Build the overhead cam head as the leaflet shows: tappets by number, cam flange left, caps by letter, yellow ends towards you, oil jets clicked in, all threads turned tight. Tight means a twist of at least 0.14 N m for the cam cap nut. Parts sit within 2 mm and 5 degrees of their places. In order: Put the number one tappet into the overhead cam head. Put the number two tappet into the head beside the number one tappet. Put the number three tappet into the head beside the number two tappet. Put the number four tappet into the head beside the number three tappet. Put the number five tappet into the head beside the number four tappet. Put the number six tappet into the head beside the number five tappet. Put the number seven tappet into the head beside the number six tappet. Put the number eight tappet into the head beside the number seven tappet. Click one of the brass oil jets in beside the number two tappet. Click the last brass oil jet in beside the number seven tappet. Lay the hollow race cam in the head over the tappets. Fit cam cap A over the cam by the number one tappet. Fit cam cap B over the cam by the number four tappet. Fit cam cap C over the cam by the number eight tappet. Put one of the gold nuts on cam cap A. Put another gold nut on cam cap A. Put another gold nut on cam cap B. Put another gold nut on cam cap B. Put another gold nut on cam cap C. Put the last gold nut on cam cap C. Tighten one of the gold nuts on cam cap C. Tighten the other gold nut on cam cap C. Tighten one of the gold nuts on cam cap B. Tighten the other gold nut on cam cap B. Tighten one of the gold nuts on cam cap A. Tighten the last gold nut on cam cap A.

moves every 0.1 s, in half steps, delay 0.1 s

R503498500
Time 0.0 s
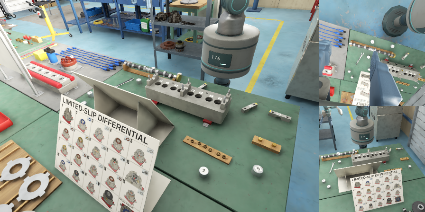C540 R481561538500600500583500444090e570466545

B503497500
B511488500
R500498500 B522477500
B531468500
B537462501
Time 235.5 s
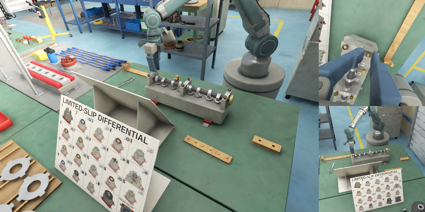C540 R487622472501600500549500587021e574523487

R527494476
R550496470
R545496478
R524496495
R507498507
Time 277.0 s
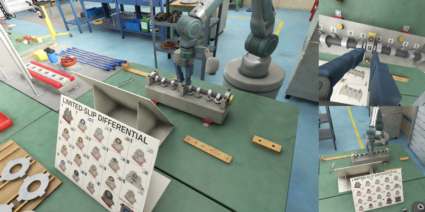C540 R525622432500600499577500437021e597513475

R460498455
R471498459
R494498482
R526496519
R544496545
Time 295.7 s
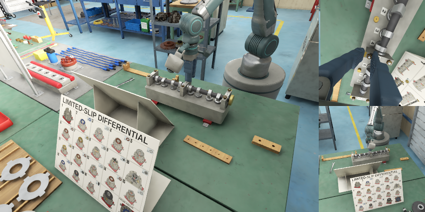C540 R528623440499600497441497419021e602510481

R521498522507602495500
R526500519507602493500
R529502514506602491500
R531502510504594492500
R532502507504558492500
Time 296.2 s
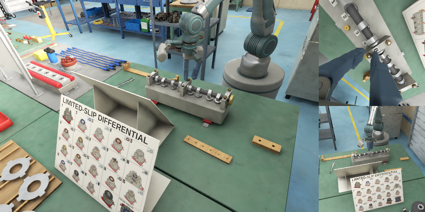C540 R527622441497600497400497502021e603509481

R532502504506520491500
hold
hold
R515504504
R501500509
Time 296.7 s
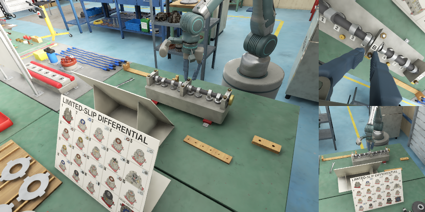C540 R527622442496600499404497528021e604509481

R502482506501494492500
R506466498501484494500
R518468484500452500500
R531486475500418500500
R542496470500400500500
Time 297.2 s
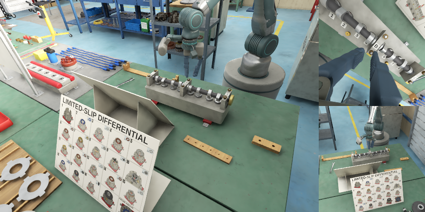C540 R530617441500600500400500503021e605509481

R545498470500398500500
R546496472500398500500
R548498471500396500500
R548498471499396498500
R549498472499398498500
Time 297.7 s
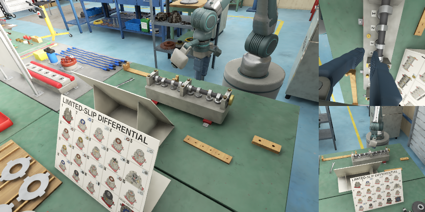C540 R540617433500600500434500425021e610508480

R549496475499398498500
R550496474500398500500
R550498477500398500500
R548498478499396498500
R548498478499396498500
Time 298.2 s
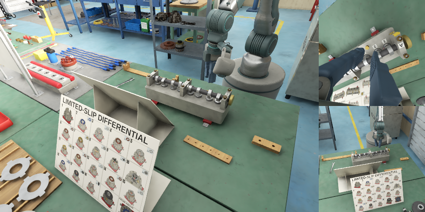C540 R553617426499600500526501403021e616506481

R547496479499398498500
R548498481499398498500
R546498482500398500500
R543498481500400500500
R540498484500406500500
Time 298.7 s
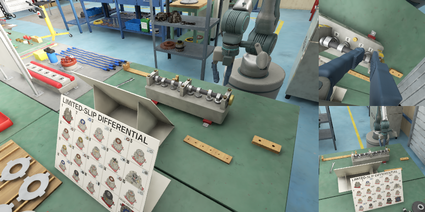C540 R566617420499600500595500468021e620505482

R529508489499432498500
R518514494499460498500
R508512497502482499500
hold
R501498502500500500500
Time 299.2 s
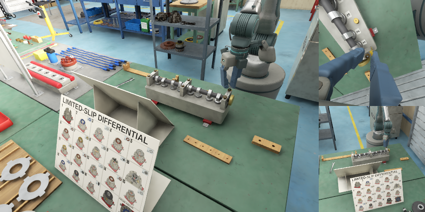C540 R572619417500600500597500523021e621505481

hold
hold
hold
hold
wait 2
R500510510
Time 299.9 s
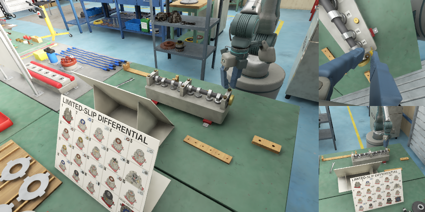C540 R572620417500600500597500523021e621505481

R497518517
R492514513
R490502497
R500498466
R513498442
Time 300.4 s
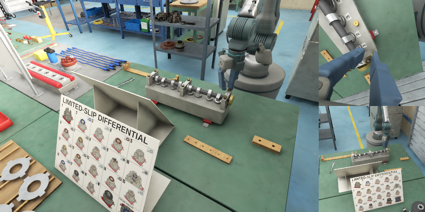C540 R571622418500600500597500523021e620506480

R514498451
R511498487
R503498535
R490496561
R485496545
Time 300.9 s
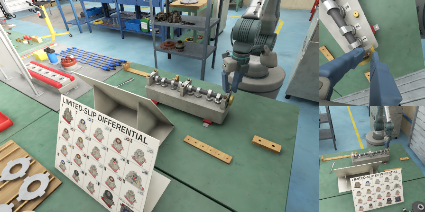C540 R573623416500600500597500523021e620506478

R487498509
R500500466500500500500
R512498440
R514498451
R511498487
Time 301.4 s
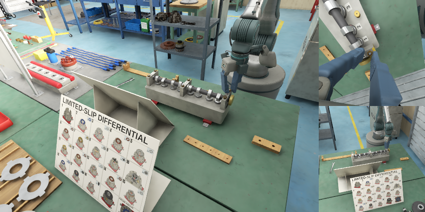C540 R573622411500600500597500523021e619507476

R503498535
R490496561
R485496545
R487498509
R500500466
